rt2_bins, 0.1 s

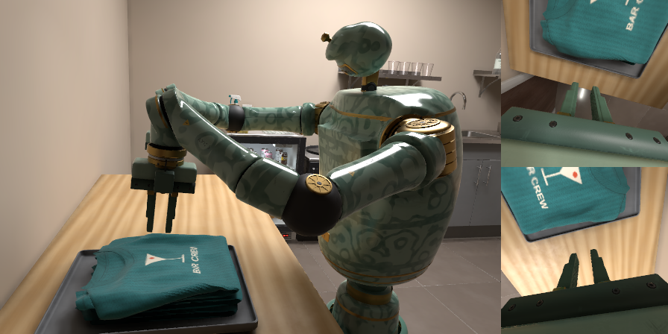R 582 -154 239, 8 0 -100, 100 1 8, 22. L 575 206 243, 9 0 -100, -100 -2 -9, 22. Base. Camera 538 872 523, -19 -95 -24, -98 18 5

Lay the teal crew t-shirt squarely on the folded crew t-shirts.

0 129 128 127 130 127 123 204 129 128 127 125 128 133 203 128 128 128
